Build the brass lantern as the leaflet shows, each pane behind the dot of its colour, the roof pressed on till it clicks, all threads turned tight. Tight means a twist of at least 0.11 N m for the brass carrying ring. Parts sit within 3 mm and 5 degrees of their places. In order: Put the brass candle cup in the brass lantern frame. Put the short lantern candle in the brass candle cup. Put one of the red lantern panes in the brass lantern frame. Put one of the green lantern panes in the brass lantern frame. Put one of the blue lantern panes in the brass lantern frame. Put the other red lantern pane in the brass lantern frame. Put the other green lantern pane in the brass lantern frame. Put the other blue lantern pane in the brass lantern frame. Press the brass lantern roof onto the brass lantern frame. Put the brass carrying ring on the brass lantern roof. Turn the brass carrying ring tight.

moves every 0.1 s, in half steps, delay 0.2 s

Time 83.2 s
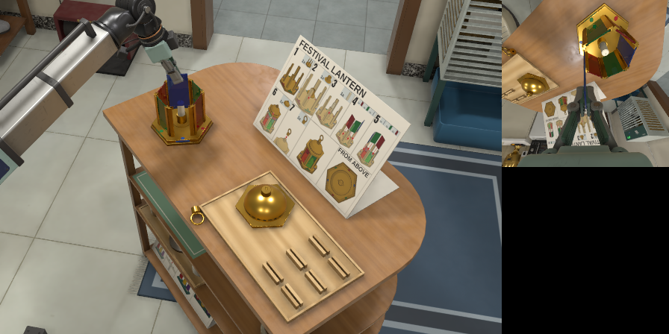C549 R458744542534594504489500599002e424697521

R501504498
R501510498
R501516498
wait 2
R500502500
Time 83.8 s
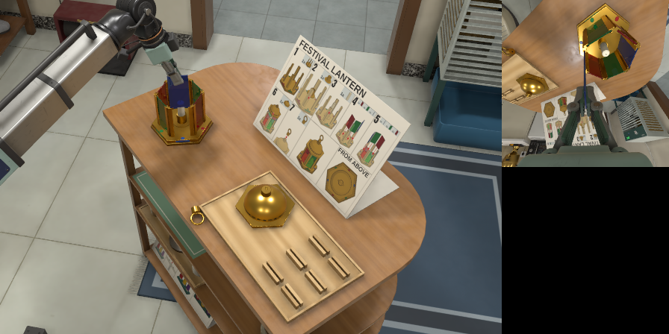C549 R458745541534594504489500599002e424699520

hold
hold
R500516500
R500536500
R500562500
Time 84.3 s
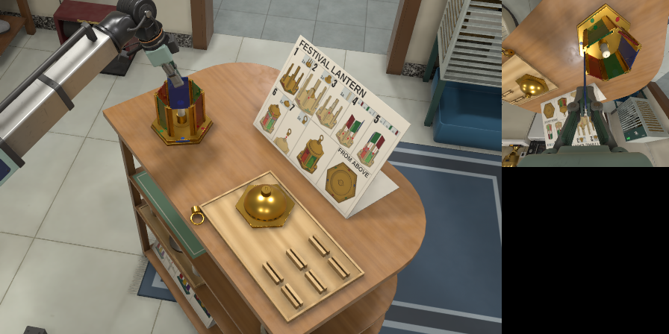C549 R458746541534594504489500599002e424700520

R500582500
R500594500
R500594500
R500582500
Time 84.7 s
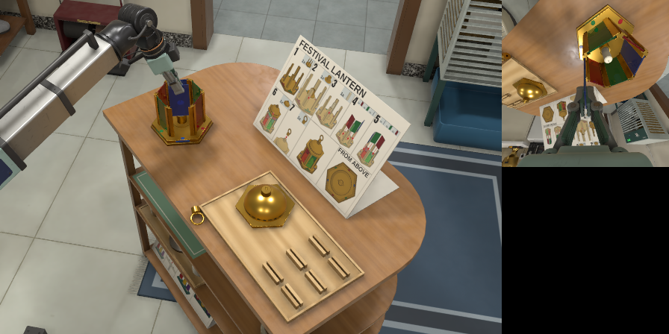C549 R458755541534594504489500599002e424707520

R500566500
R500548500
R500534500500500500510
R500520500
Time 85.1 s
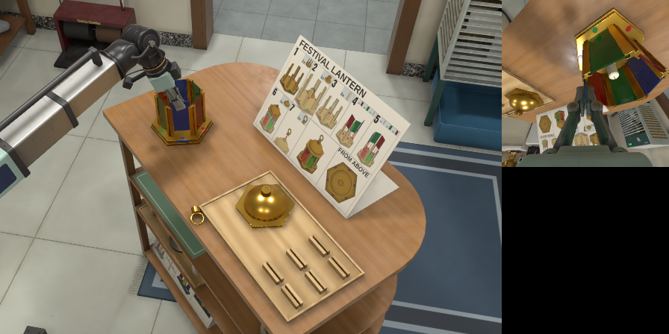C549 R458769541534594504489500599002e423719520

hold
hold
hold
hold
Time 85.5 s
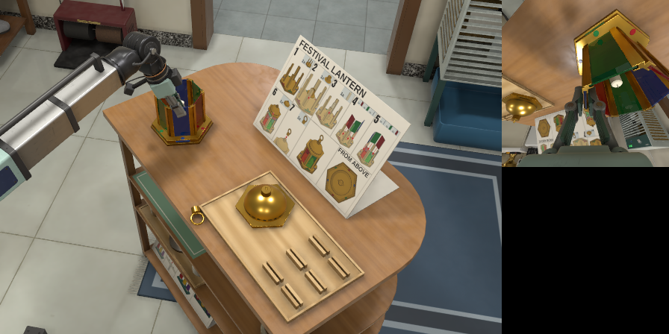C549 R458773541534594504489500599016e423723520

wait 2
R500478500
R501450498
R507408495500498500500
R515382484
R539390454500494500500
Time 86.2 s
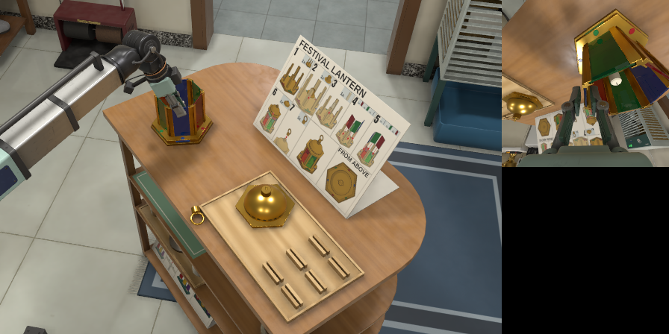C549 R458770541534594504489500599016e423720520

R567420423500490500500
R591470396499486502500
R601510384499484502500
R604536381499484502500
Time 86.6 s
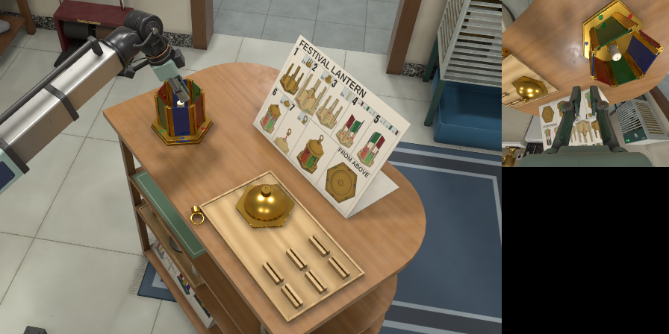C549 R463753536534594505486500599016e428706514

R605546379500484500530
R606550377500486500500
R606550377500486500500
R606550377500484500500
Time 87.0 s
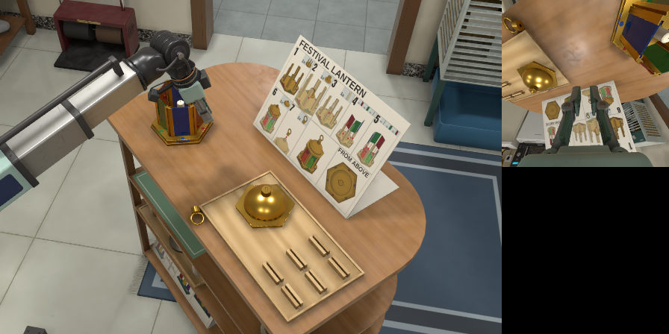C549 R480756517533594508477500597016e443708496

R606550377498484499500
R604550381498484499500
R599546387498486499500
R581538406500488500500
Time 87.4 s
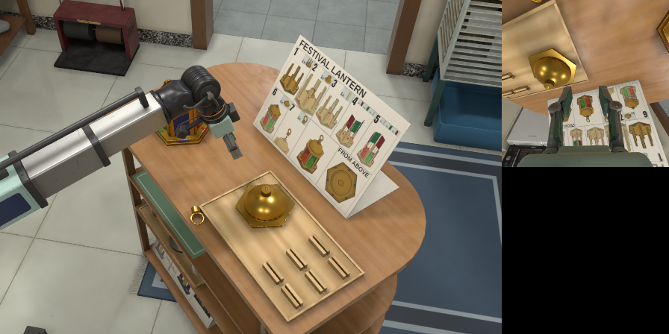C549 R498765497531594511468500595046e459715478

R560530428500492500500
R535516456
hold
hold
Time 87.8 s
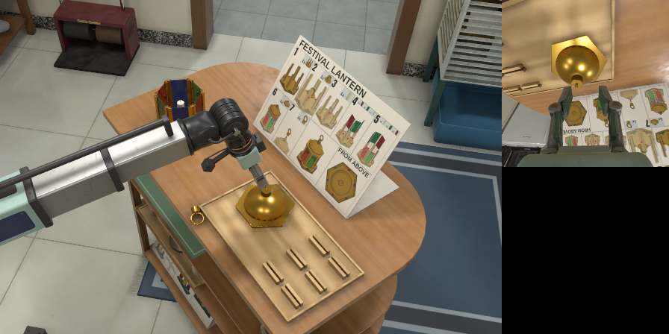C549 R512771481531594513461500592046e472721463

R501502498
hold
hold
R503512503
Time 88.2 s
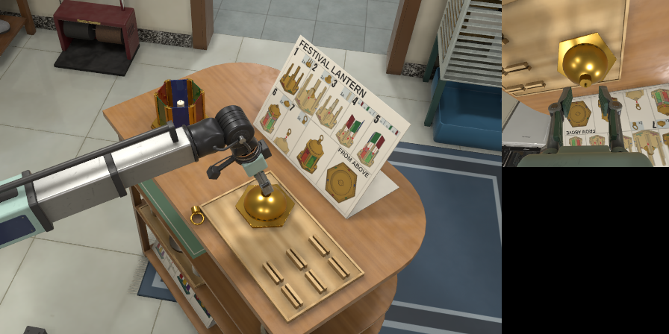C549 R514772478531594513461500592046e474722461

R507524503
R511534506
R512536507
R511534506
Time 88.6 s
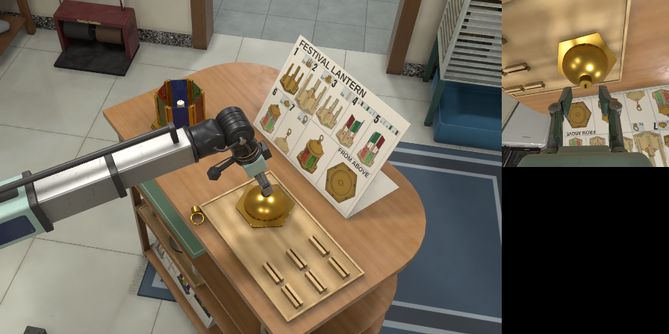C549 R514774478531594513461500592046e474723461

R511532506500498500460
R507522503500498500460
R504512501500500500460
R500502500500500500460
